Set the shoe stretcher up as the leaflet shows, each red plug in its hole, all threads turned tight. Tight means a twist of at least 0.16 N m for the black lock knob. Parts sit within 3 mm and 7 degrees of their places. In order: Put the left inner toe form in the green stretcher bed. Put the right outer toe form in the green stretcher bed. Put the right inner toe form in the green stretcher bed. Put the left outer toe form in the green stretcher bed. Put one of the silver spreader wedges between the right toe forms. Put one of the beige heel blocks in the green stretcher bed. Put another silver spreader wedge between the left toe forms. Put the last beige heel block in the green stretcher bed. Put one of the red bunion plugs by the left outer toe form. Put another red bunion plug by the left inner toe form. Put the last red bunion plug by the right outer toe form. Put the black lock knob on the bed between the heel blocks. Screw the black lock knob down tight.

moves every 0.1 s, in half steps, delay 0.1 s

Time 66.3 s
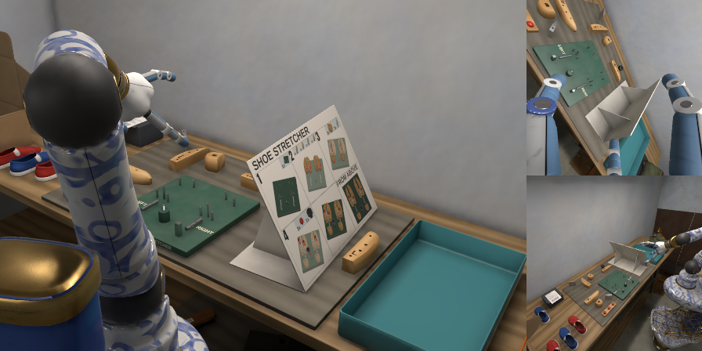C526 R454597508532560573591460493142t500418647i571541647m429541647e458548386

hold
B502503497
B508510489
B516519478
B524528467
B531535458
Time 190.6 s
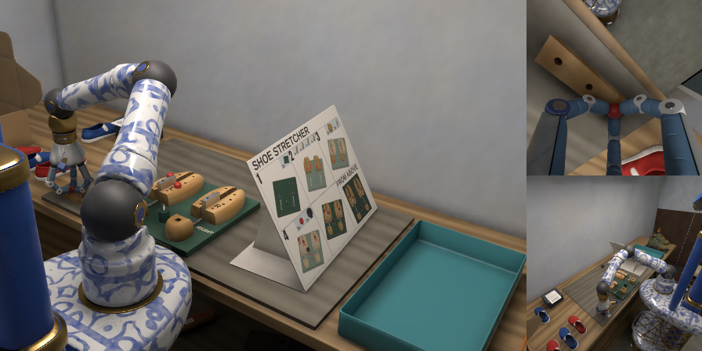C526 R379679580500600501405499533016t500484632i515508632m487507632e447591542

R518410495e518458475
R552416487e547454465
R589432475e576450452
R612454469500500500500e590454441
R621472464e596462432
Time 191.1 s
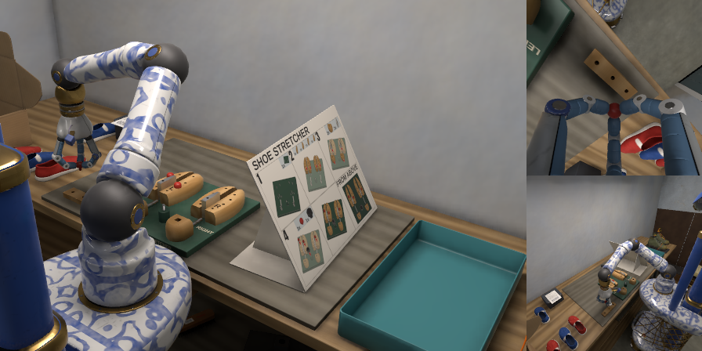C526 R389659577499600502405499533016t500484632i515508632m487507632e457579533

R625488464499500502500e596472428
R625496464499500502500e593480424
R624498466501500503500e588486420
R624500466501500503500e584494416
R627500465501500503500e579502411
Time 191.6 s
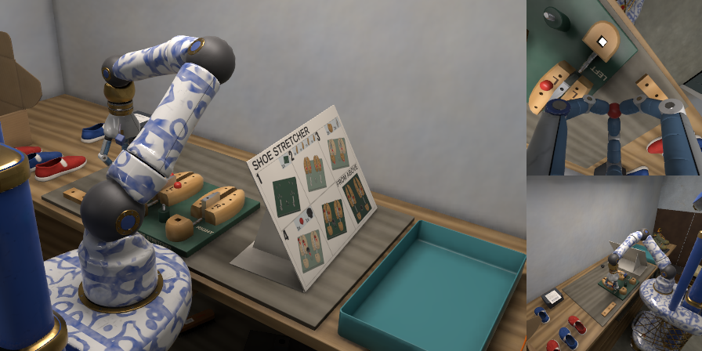C526 R422655568497600504406496533016t500484632i515508632m487507632e482571513

R625500464500500504500e574510409
R623500465502500505500e567516405
R623502465503500504500e559522406
R625504464503500504500e555528407
R622508467502500505500e548534412
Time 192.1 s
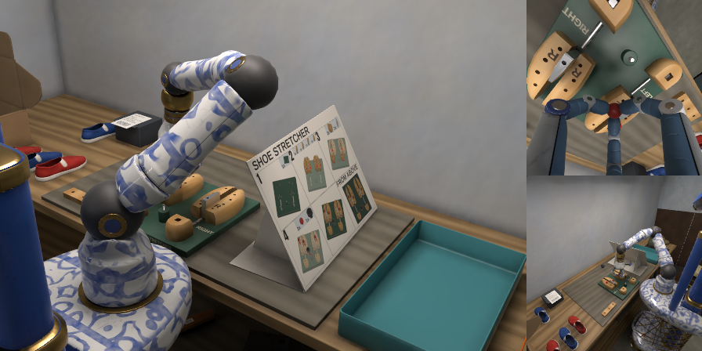C526 R456655558493600506406491532016t500484632i515508632m487507632e502574487

R607520471502500505500e538536427
R590530474503500504500e531536444
R559536483
R529536494500500500500
R509522500500500500500
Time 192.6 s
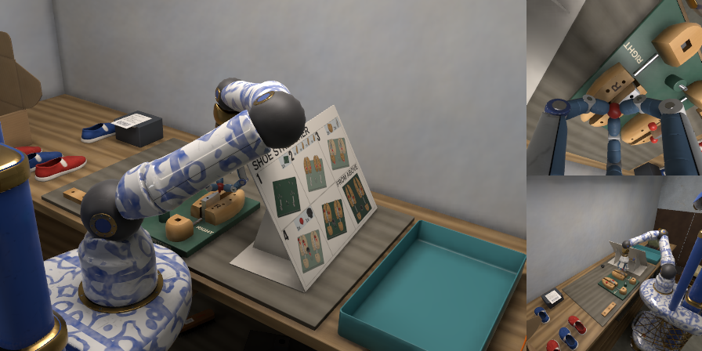C526 R482661551488599509406486532016t500484632i515508632m487507632e512584469

hold
hold
R498500499
R498502499
R501508498i496497498m504497498
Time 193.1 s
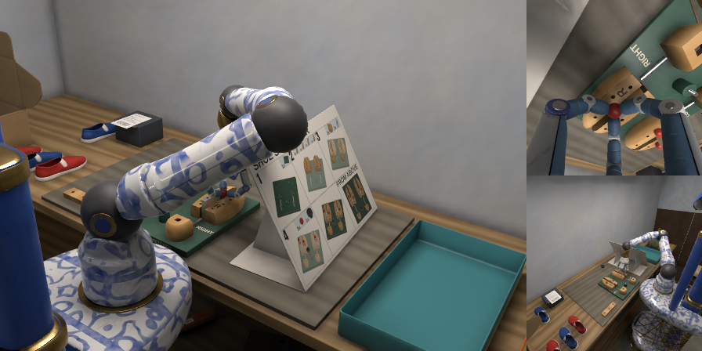C526 R483664551488599509406486532016t500484632i515508632m487507632e513585469

R501514498499500497500
R499520497
R498520499
R498516499
R499512502
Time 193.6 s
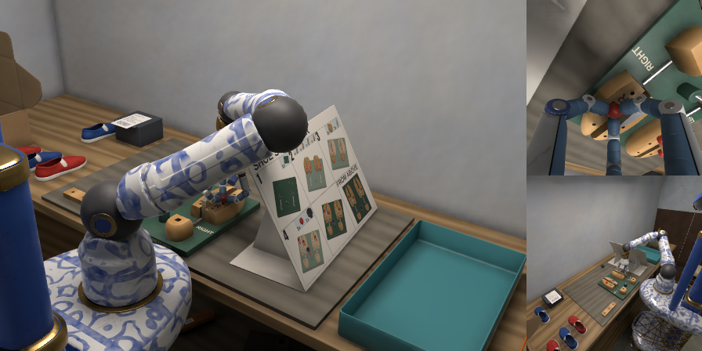C526 R483668551489599508406487532016t500484632i515508632m487507632e513585470

hold
R500502500
hold
hold
Rt500502499i497497498m503498498
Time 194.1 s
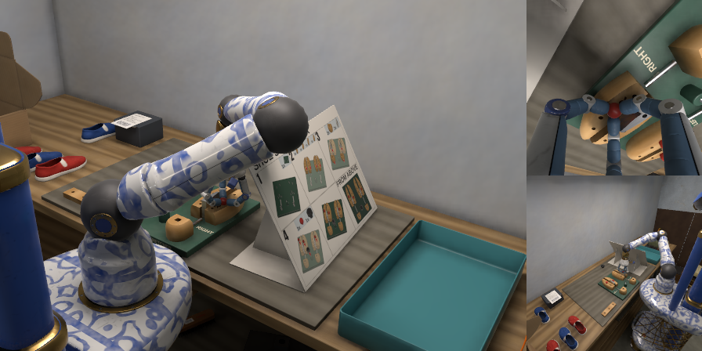C526 R483670551489599508406487532016t500484632i515508632m487507632e514586471

Rt500501500i499499500m501499500
R500498500t500499500i501500500m499500500
Rt500499500i501501500m499501500
Rt500498499i502501499m498501499
Rt500497500i502502500m498501500
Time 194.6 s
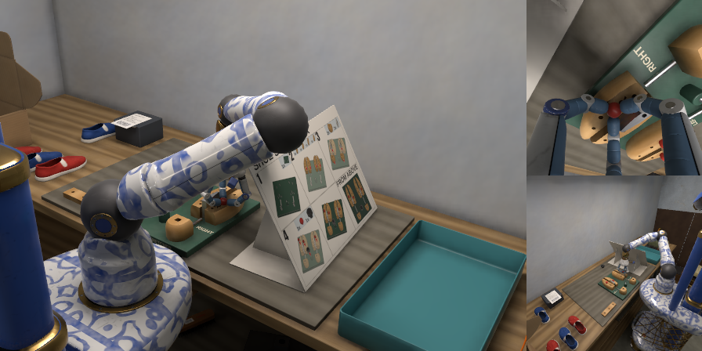C526 R483669551489599508406487532019t500482633i516509633m486507633e514586471

Rt500494500i505503500m494504500
Rt500489501i509506500m489507500
Rt500487503i513508505m486509504
Rt500489504i510506504
Rt500494503m493504503
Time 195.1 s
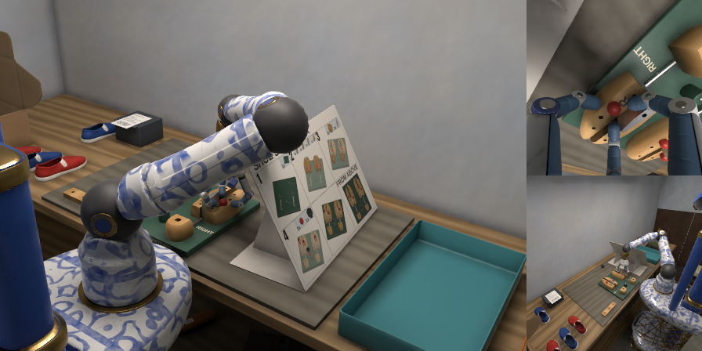C526 R483669551489599508406487532045t500469634i526515635m474515634e514586471

hold
Rm499501500
R500496500
R500490500
R501474503501500498500
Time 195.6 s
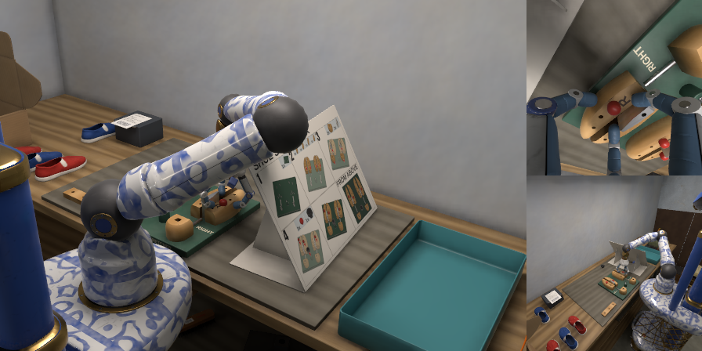C526 R483669551489599508406487532053t500465637i530517636m470517636e513586471

R505460509505500494500
R516458527518496480500e483472490
R528464549529492467500e478468494
R537476566532490464500e478470509
R545488579530488465500e485482528
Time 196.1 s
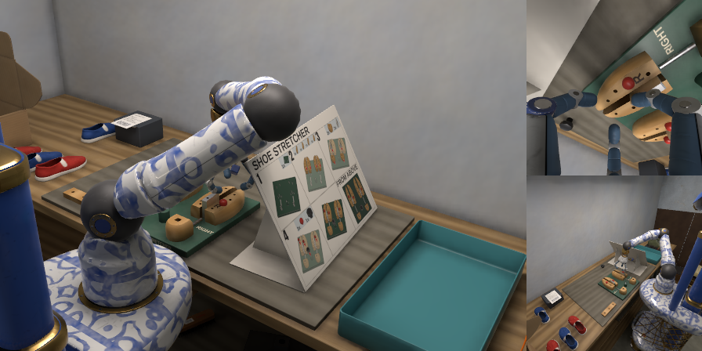C526 R488659559506597523404499527053t500465637i530517636m470517636e510580469

R552498591520484472500e498502547
R559502601512482479500e506522562
R563506607505482485500e512540574
R563508605498482490500e513550581
R559514596490482498500e507556589
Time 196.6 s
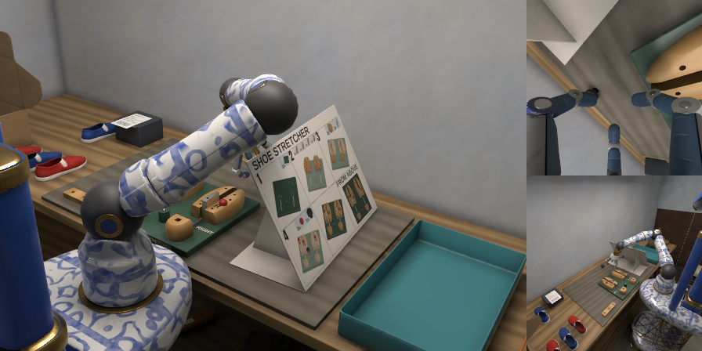C526 R503659585519591536402515513054t500465637i530517636m470517636e509583483

R549518583483484503500e498558590
R537518562482488505500e491552580
R524514542487492505500
R512508521494496504500
hold
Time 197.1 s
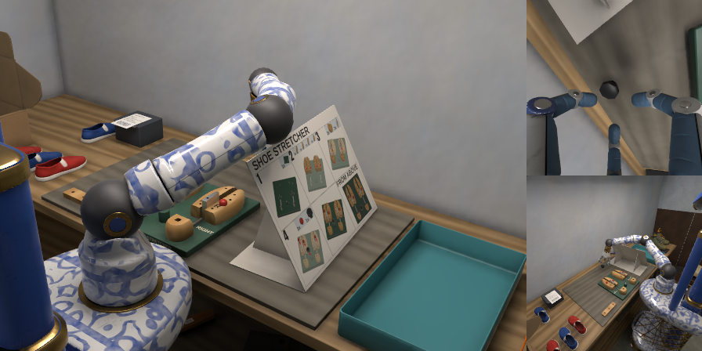C526 R513663602512596525401512499054t500465637i530517636m470517636e509596504

hold
hold
hold
Re482468505
Re463440509
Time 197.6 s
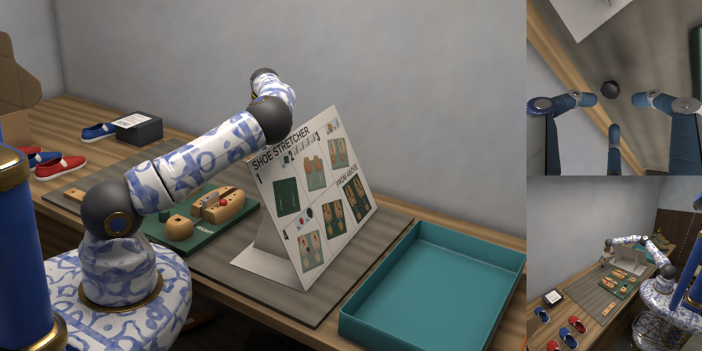C526 R513663602511596525401512499054t500465637i530517636m470517636e509597505

R498498499e455434512
Re450438516
Re446444521
R502498501498500499500e445454523
Re447464524
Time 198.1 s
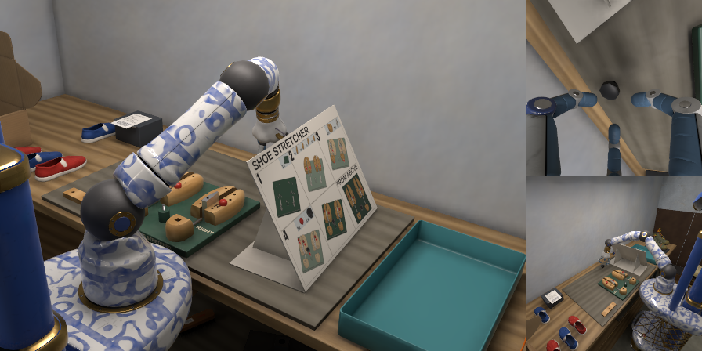C526 R513663602512596525401512499054t500465637i530517636m470517636e496581508

Re448468522
R501500498e448472522
Re450478523
Re450482523
R501498498500502500500e449486525
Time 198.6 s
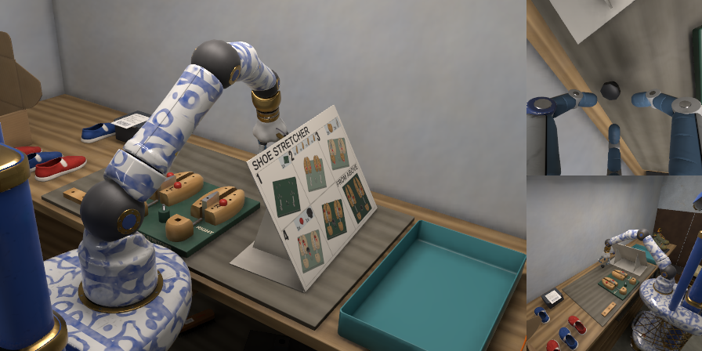C526 R513663602512596525401512499054t500465637i530517636m470517636e483573515

Re449490525
Re453496524
Re467498518
hold
hold
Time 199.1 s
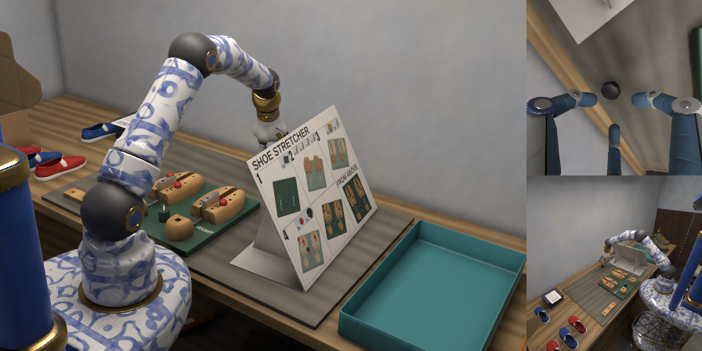C526 R513663602512596525401512500054t500465637i530517636m470517636e471571521

hold
hold
R505488509495498502500
R511482519489496504500
R516510527485494508500
R518542528482494509500
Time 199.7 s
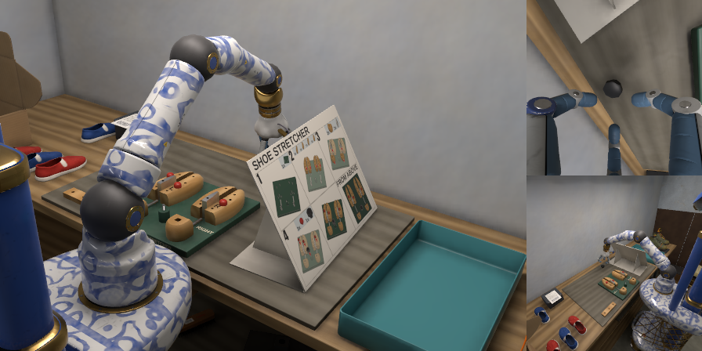C526 R514661604510597521401511498054t500465637i530517636m470517636e472574523

R512554521489496506500
R505544509496498503500
R500522500
hold
R500500500
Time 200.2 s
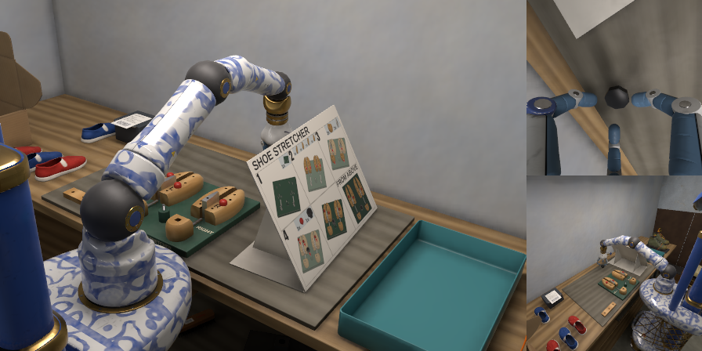C526 R517671608504599513400505494054t500465637i530517636m470517636e477588531

hold
R500504500
R499520502500498500500
R497536501500496500500
R498540499
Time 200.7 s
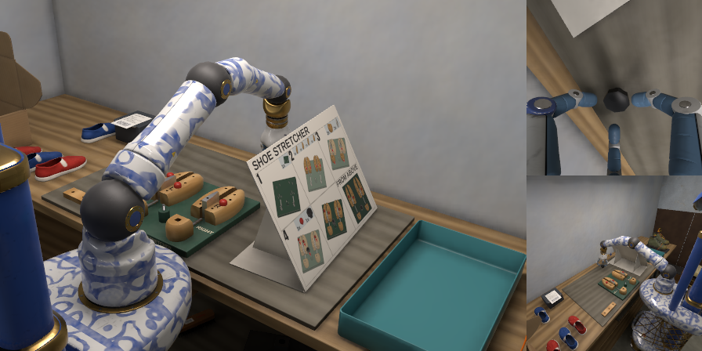C526 R516674608504599513400505493054t500465637i530517636m470517636e477588531

R500532500
R500518500
hold
hold
hold
Rt500505496i496498496m504498496
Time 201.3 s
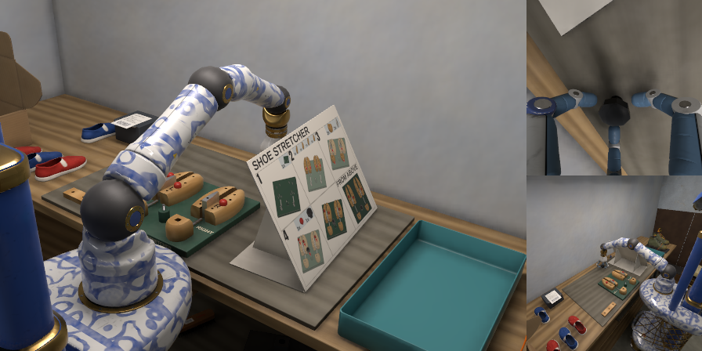C526 R516680608504599513400505492054t500465637i530517636m470517636e478591532

hold
Ri496498497m504498497
Ri497498499m503498499
Ri496497500m504497500
Rt500501500i496497500m504497500
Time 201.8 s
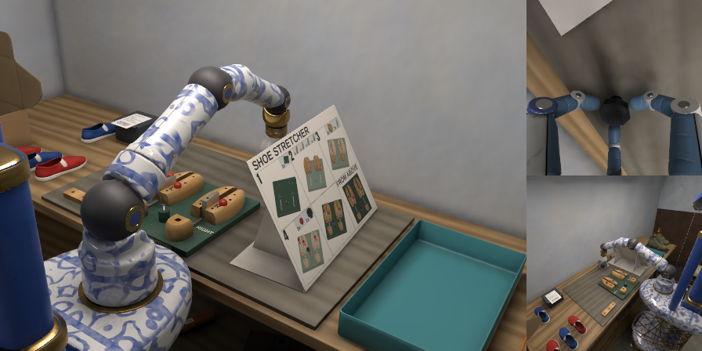C526 R516680608504599513400505492043t500470633i525515633m475515633e478591532

Rt500502500i496497500m504498500
Rt500499500i500500499m501500500
Ri497499498m503499498
Rt500502499i494497497m506497497
Rt500504498i492496496m508496496
hold
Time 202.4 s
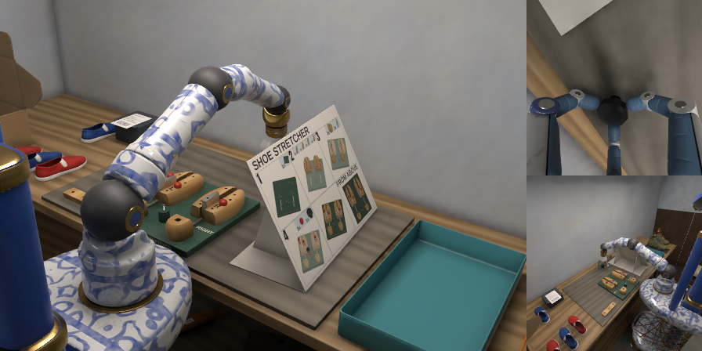C526 R516680608504599513400505492039t500469633i523513632m477513632e478591532

hold
Rm506497497
hold
hold
R499480497
R495460496
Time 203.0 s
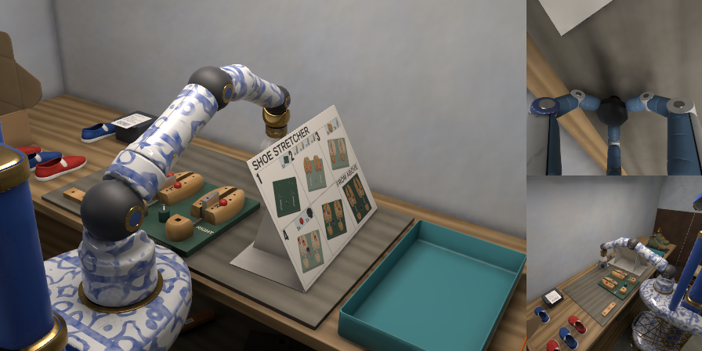C526 R516680608504599513400505492037t500470632i522512632m478512632e478591532

R483438485500498500500
R469428472
R448428451498498499500
R429440436498498499500
R418456426498496499500e443410438
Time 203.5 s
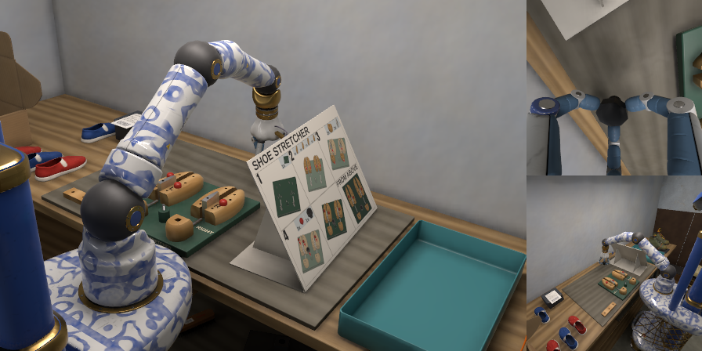C526 R508663600505599514401506491037t500470632i522512632m478512632e472576525

R414472420e442422435
R412484419497496501500e447434435
R409492415
R409496415497496501500
R409498415497496501500
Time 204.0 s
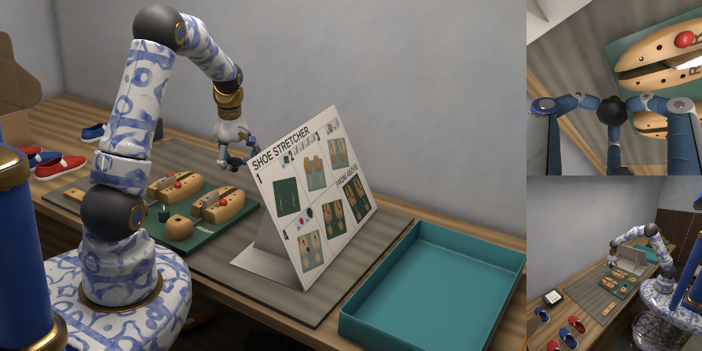C526 R484658579505599514401507488037t500470632i522512632m478512632e458555507

R411498416497496501500
R410500418497496501500
R410500418497496501500
R410502418497496501500
R421504428497496501500
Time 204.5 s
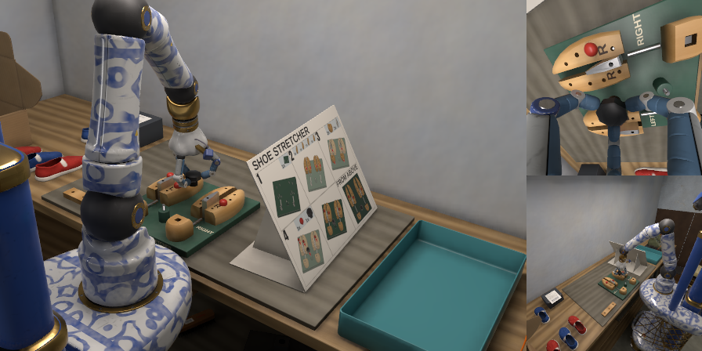C526 R460658556505599514402507484037t500470632i522512632m478512632e446546487

R433508440
R452512457499498502500
R471514473499498502500
R486510487
hold
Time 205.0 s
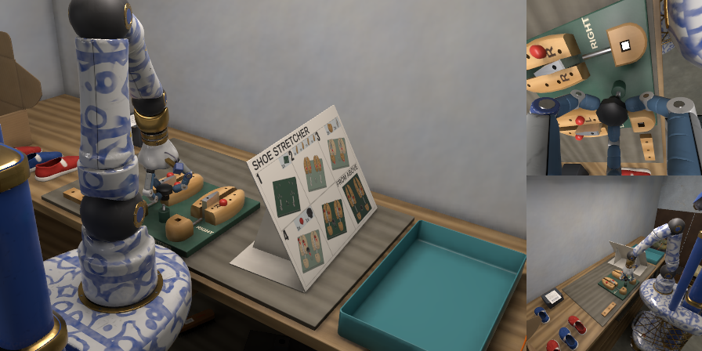C526 R447660544505599513402507482037t500470632i522512632m478512632e441543476

hold
hold
R500510500
R497518501500498500500
R497522501
R498522499
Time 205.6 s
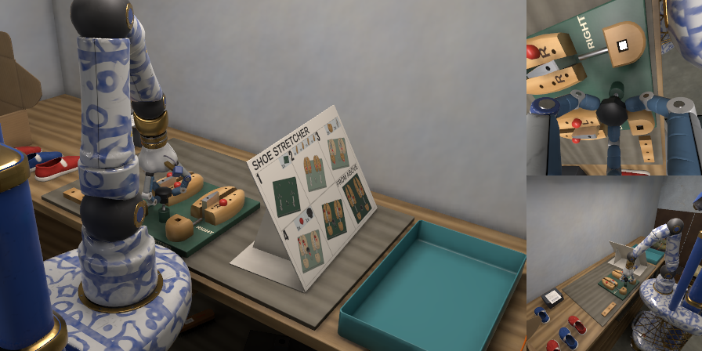C526 R446663544504599513402507481037t500470632i522512632m478512632e441544478

R500518500
R500512500
R500506500
hold
hold
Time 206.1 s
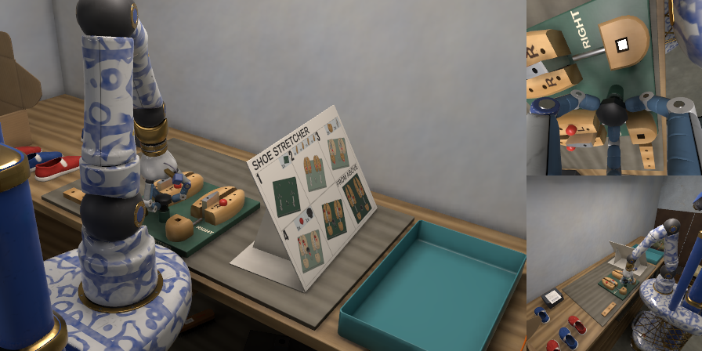C526 R446667544504599513402507481037t500470632i522512632m478512632e442544481

R500500500500498500500t500502500i497498499m503498499
R500500500500496500500t500500501i499500500m501500500
R500500500498490499500t500499501i501500500m499501500
R500502500496482498500t500498502i501501500m499501500
R502502501495470497500i502501500m498501500
R502500501495456497500t500497505i503501500m498502500
